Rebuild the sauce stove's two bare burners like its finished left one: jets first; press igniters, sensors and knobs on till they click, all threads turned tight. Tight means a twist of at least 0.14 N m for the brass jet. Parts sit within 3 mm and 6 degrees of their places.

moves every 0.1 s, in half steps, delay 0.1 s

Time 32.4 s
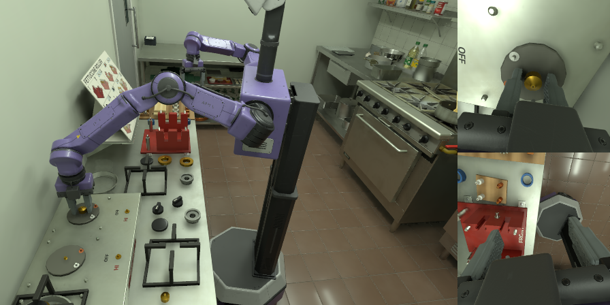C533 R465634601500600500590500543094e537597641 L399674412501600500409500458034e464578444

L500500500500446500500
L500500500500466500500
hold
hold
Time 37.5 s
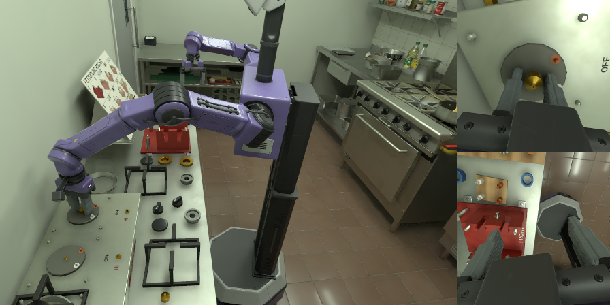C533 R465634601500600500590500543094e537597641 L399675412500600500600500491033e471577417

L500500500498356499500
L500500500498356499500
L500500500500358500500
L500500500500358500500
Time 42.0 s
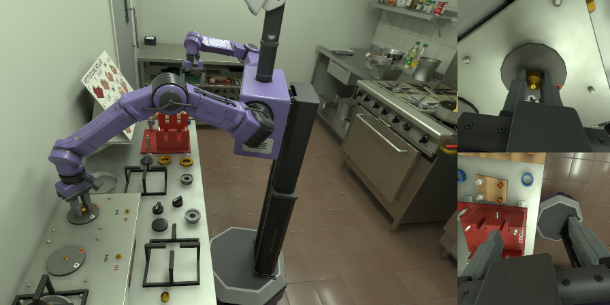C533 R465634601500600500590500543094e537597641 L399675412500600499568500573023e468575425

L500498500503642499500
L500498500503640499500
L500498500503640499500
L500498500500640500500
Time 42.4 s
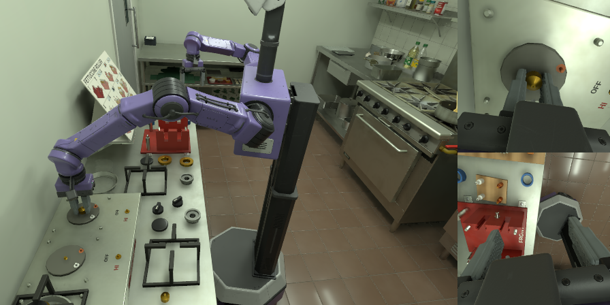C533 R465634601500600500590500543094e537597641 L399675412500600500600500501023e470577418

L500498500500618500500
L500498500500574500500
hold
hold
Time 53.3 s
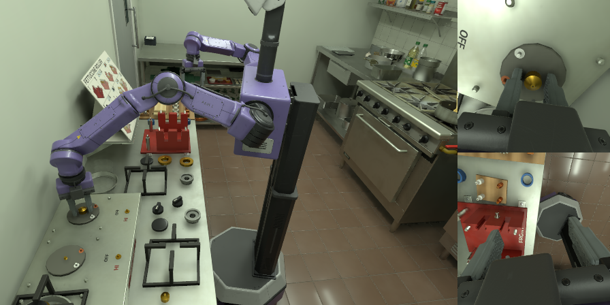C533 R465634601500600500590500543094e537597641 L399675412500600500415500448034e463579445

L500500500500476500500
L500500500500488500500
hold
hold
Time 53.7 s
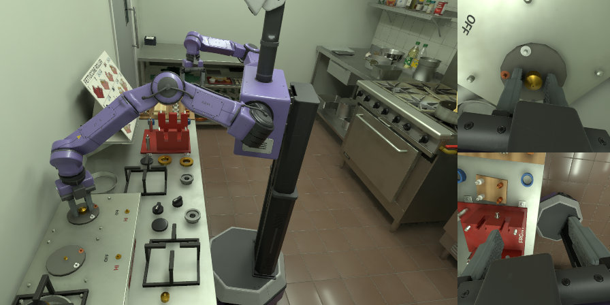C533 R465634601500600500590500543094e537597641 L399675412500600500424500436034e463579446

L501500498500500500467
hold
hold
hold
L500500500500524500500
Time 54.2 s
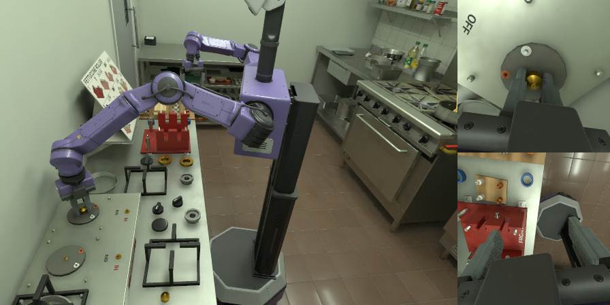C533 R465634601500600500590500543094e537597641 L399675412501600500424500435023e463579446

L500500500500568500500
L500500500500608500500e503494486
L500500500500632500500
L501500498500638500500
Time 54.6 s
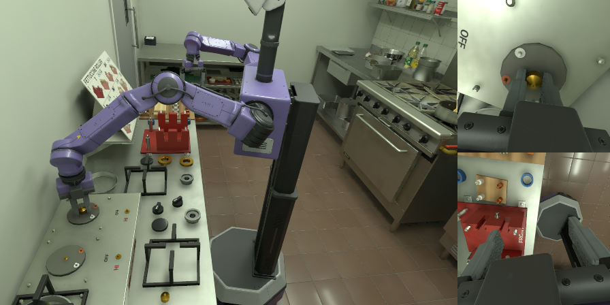C533 R465634601500600500590500543094e537597641 L399675412500600500408500460023e464578445

L501500498503640499500
L501500498503642499500
L501500498503642499500
L500500500500642500500
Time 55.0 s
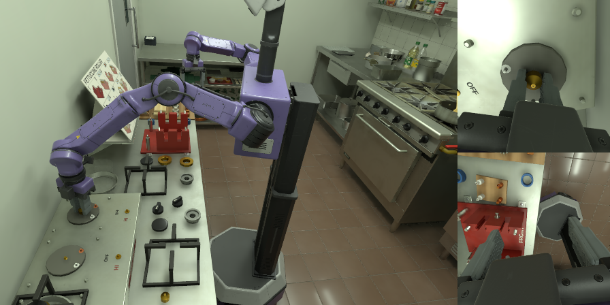C533 R465634601500600500590500543094e537597641 L399675412500600500408500538023e465577440

L500500500500642500500
L498500499500642500500e507494471
L498500499500640500500
L500500500500640500500
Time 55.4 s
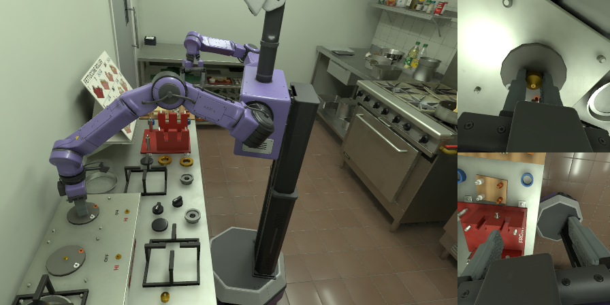C533 R465634601500600500590500543094e537597641 L399675412500600500474501597023e466575433

L500500500501640498500
L500500500501642498500
L500500500501642498500
L500500500503642499500
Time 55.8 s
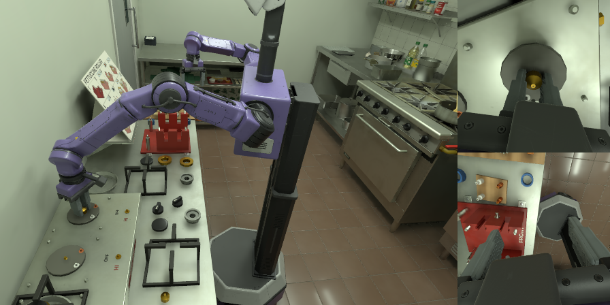C533 R465634601500600500590500543094e537597641 L399675412500600499543500590023e467575429

L500498500503642499500
L500498500502644501500
L500498500502644501500
L500500500502644501500
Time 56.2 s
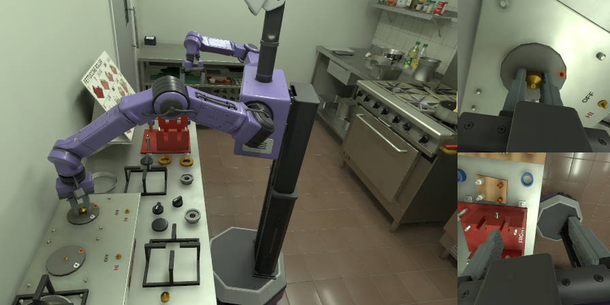C533 R465634601500600500590500543094e537597641 L399675412501600500595499532023e469576422

L500500500500644500500
L500500500500618500500
L500500500500576500500
hold
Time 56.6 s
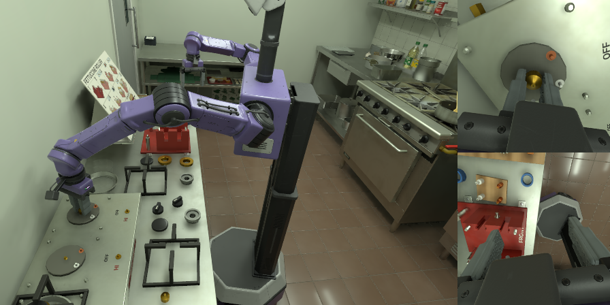C533 R465634601500600500590500543094e537597641 L399675412500600500589499455023e471578415

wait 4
L500500500
L500502500
hold
hold
L500502500500502500517
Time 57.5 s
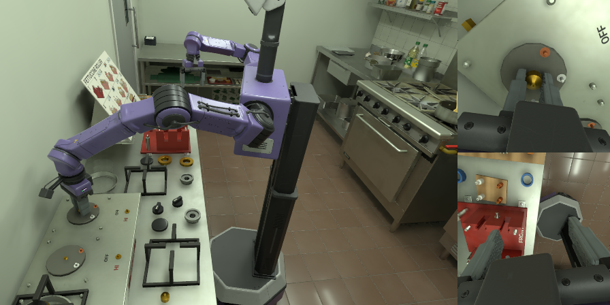C533 R465634601500600500590500543094e537597641 L399675412500600500582500442023e471579414

hold
hold
hold
hold
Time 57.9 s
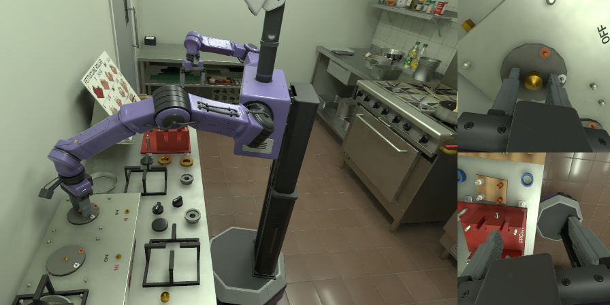C533 R465634601500600500590500543094e537597641 L399675412500600500581499442040e471579414

hold
L500478500
L503456499500498500500
L508434495500486500500
L517428489500472500500
L529440481500460500500
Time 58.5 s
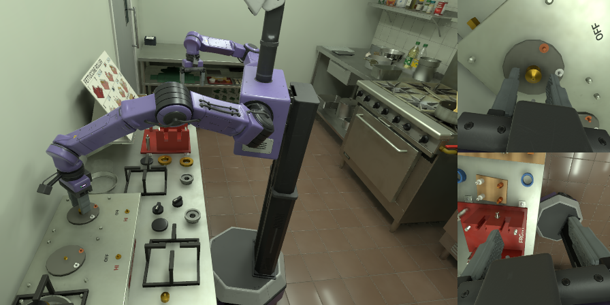C533 R465634601500600500590500543094e537597641 L399670411500600500582500443040e473575414

L535456475500454500500
L536476473500452500500
L530488477500450500500
L525496479501450498500
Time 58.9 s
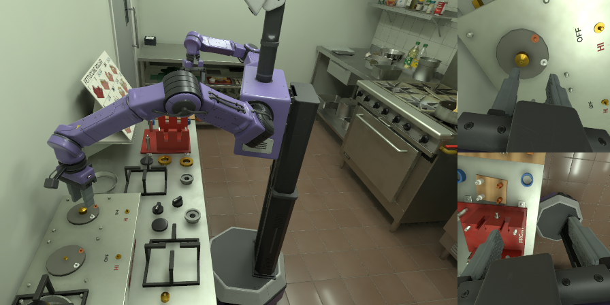C533 R465634601500600500590500543094e537597641 L405661407500600500595500468040e479567412

L524498481501452498500
L526500482500452500500
L527502480498452499500
L530502477498452499500
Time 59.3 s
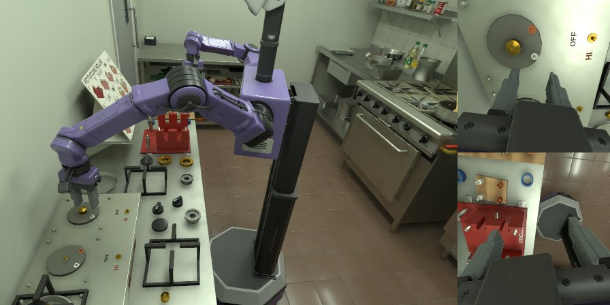C533 R465634601500600500590500543094e537597641 L408661404500600500600500492040e481565413

L530504477500452500500
L533506476500452500500e512482509
L533508474500450500500
L536508473500452500500
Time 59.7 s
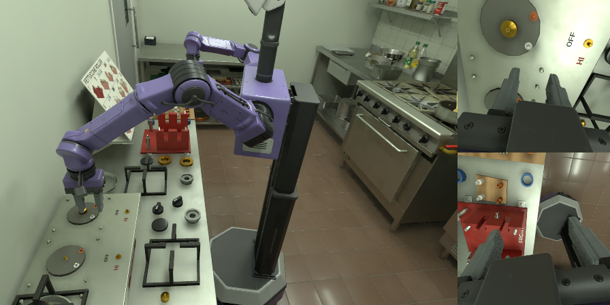C533 R465634601500600500590500543094e537597641 L413661401500600500598500520040e483562413

L538508474500452500500
L538510472500452500500
L538512472501452498500
L537512471500452500500
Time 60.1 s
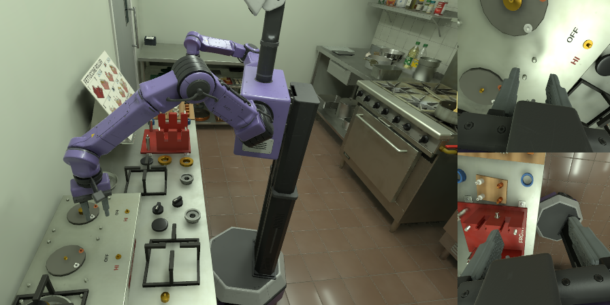C533 R465634601500600500590500543094e537597641 L419663396500600500588500547040e485559414

L538510472500452500500
L538510472498452499500
L538510472500452500500
L538512472500452500500
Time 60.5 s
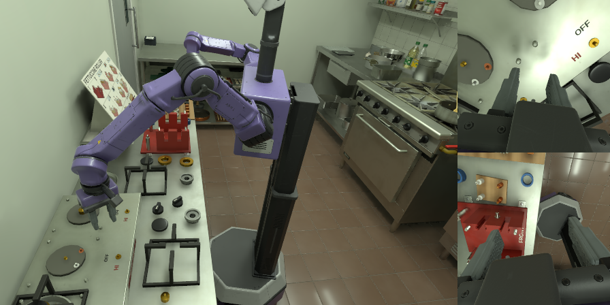C533 R465634601500600500590500543094e537597641 L426665391500600500569500572040e487557415

L538512472500450500500
L538512472501450498500
L538510472501452498500
L538510472500452500500
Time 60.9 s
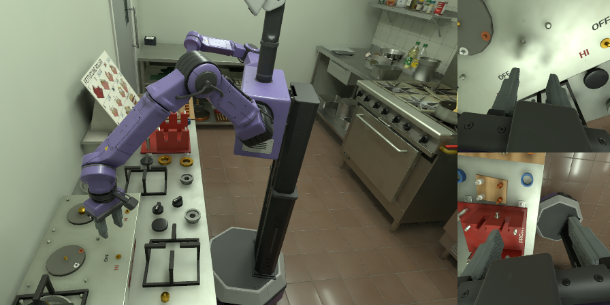C533 R465634601500600500590500543094e537597641 L432667387500600500549500587040e488556415

L538510472498452499500
L538510472498452499500
L538512472500452500500
L539512470500452500500
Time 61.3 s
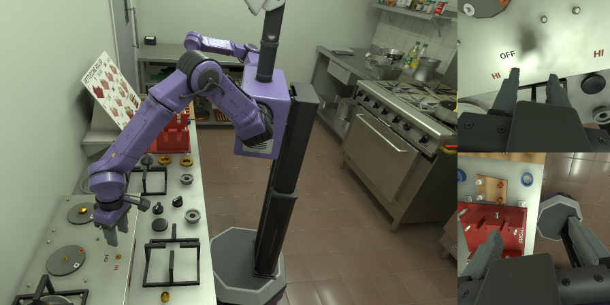C533 R465634601500600500590500543094e537597641 L439669381500600500520500598040e488555415

L538512472500452500500
L538512472500452500500
L538510472500452500500
L538510472500450500500
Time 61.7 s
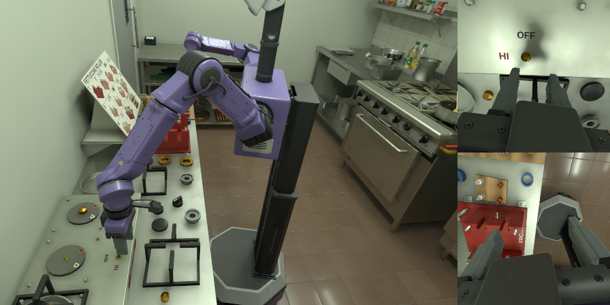C533 R465634601500600500590500543094e537597641 L444670377500600500496500600040e489555415

L538510472500452500500
L538512472500452500500
L538512472498452499500
L537512471498452499500
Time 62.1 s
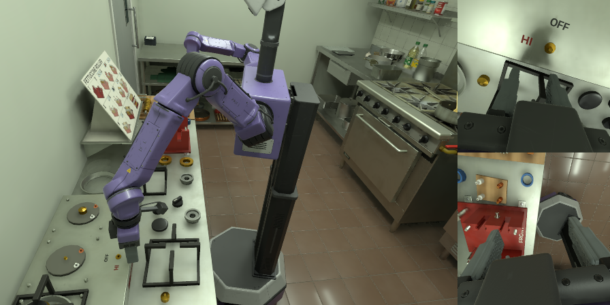C533 R465634601500600500590500543094e537597641 L451672372500600500468500595040e489555414

L537510471498450499500
L536510473500452500500
L538512474500452500500
L535512475500452500500
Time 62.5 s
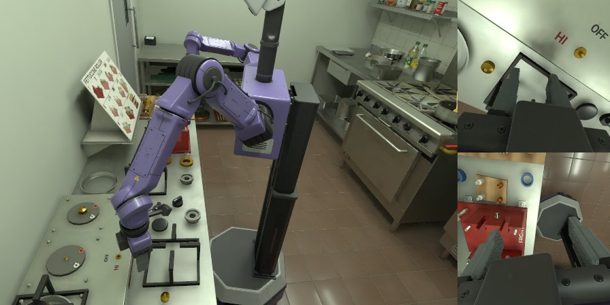C533 R465634601500600500590500543094e537597641 L457674367500600499443501582040e489556413

L535512475500452500500
L531510475500452500500
L529510479500452500500
L527510478500452500500
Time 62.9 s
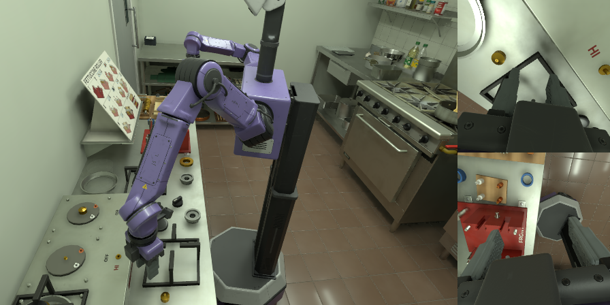C533 R465634601500600500590500543094e537597641 L462676363500600500422500563040e489557411

L527510480500452500500
L524510481500450500500
L526512482500452500500
L529516479500456500500
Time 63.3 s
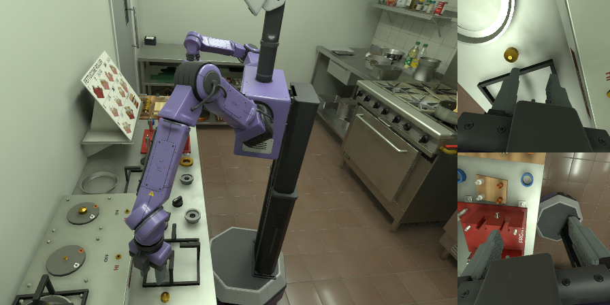C533 R465634601500600500590500543094e537597641 L467678360500600500408500539040e488559410

L535520475500460500500
L536526473498468499500
L530530477498476499500
L521524484
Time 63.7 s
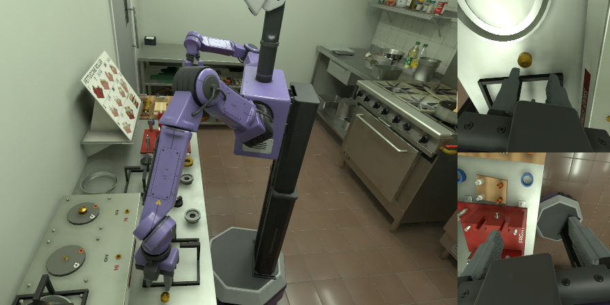C533 R465634601500600500590500543094e537597641 L473682355500600500401500514040e488562406

hold
hold
L500500500
hold
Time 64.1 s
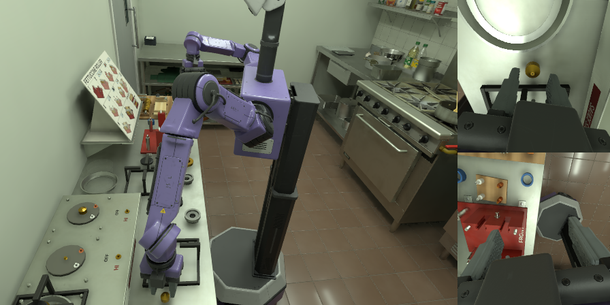C533 R465634601500600500590500543094e537597641 L475684354501600500400501510040e488563405

hold
L502518501502500501500
L502534501e495522485
L502546501e493530478
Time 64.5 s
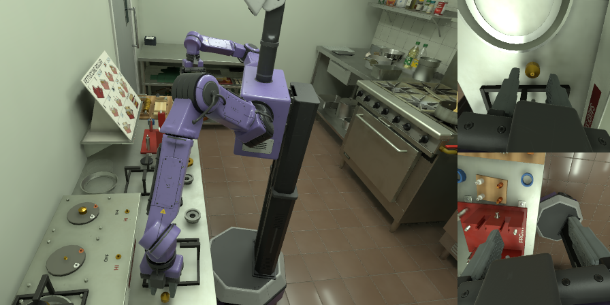C533 R465634601500600500590500543094e537597641 L475685354500600500400500510040e488564405

L502544501e493530480
L500530500e497518486
L500516500499500502500e498510493
hold
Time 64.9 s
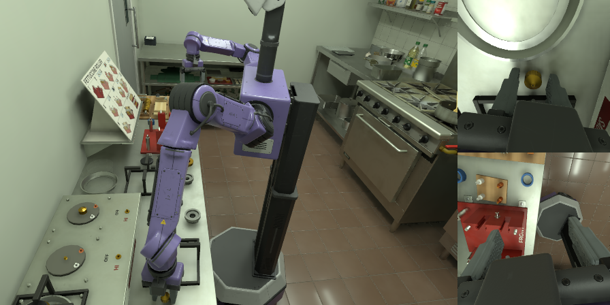C533 R465634601500600500590500543094e537597641 L475692354500600500400500510040e487568402

hold
hold
L500500500500500500460
hold
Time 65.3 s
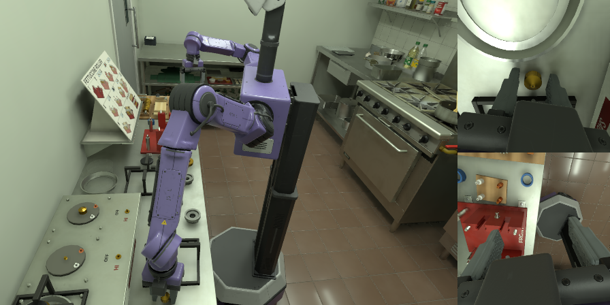C533 R465634601500600500590500543094e537597641 L475692354500600500400500510034e487569401

hold
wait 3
L500480500500498500500
L493458502500496500500
L470432506500492500500
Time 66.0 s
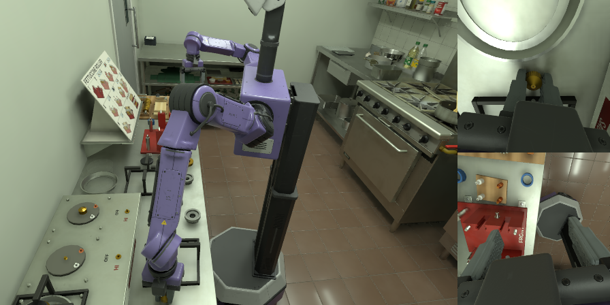C533 R465634601500600500590500543094e537597641 L475691354500600500400500509023e487567403

L446420512500486500500
L423426516500474500500
L407440518500464500500
L392456521500458500500
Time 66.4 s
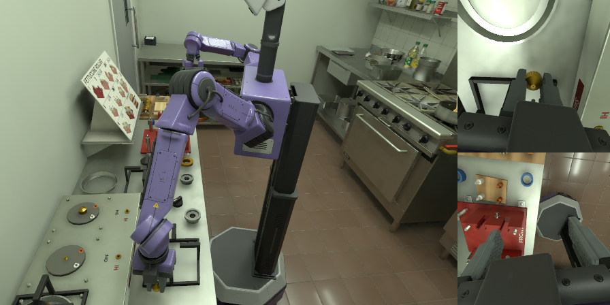C533 R465634601500600500590500543094e537597641 L468680356500600500400500502023e485563409

L380464523502456501500
L372470526502458501500
L368472527502458501500
L365476528500458500500
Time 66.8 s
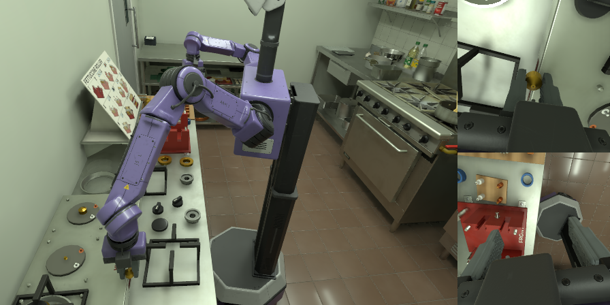C533 R465634601500600500590500543094e537597641 L449673359500600500402500478023e478565418

L366478526500458500500
L370480526500456500500
L377484524499456502500
L389488522499460502500
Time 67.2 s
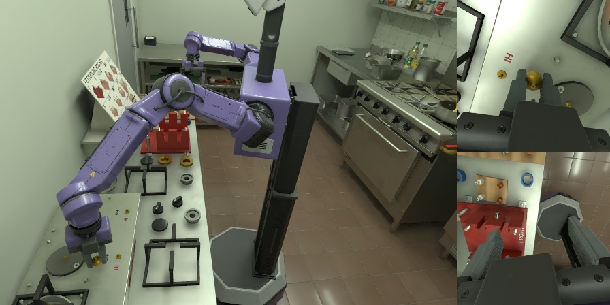C533 R465634601500600500590500543094e537597641 L427669364500600500411501455023e471573422

L403496519499466502500
L423506516499476502500
L444514511500486500500
L468514505
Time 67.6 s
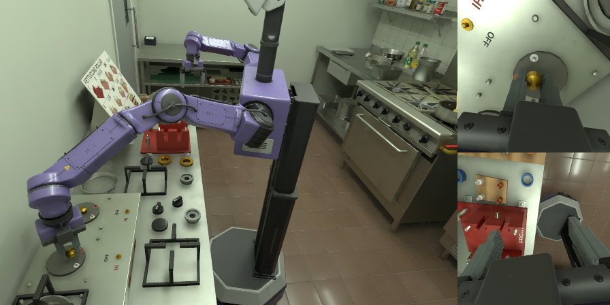C533 R465634601500600500590500543094e537597641 L410668368500600500422500438023e466583421

L485508501
hold
hold
hold
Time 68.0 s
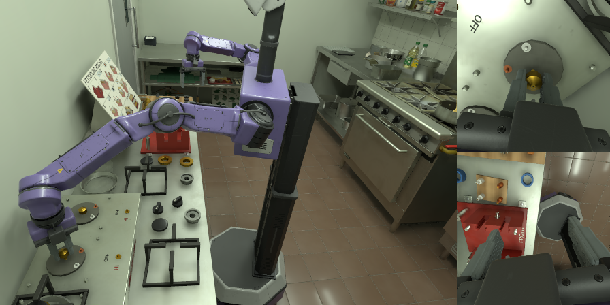C533 R465634601500600500590500543094e537597641 L406670368500600500423500436023e465588420

hold
L499506502499500502500
L499514502
L501522503
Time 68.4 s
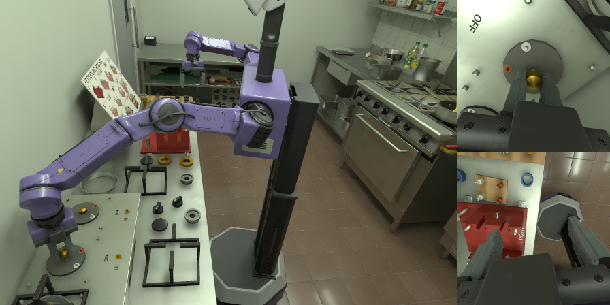C533 R465634601500600500590500543094e537597641 L405671368500600500423500436023e465588420

L502524501
L502520501
hold
hold
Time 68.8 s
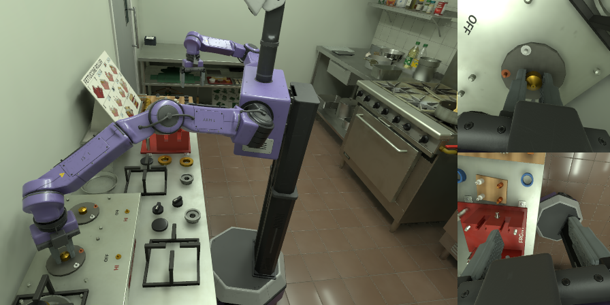C533 R465634601500600500590500543094e537597641 L406674368500600500423500436023e465589420

hold
hold
L500504500500544500500e500502500
L500504500500590500500
L500504500500626500500
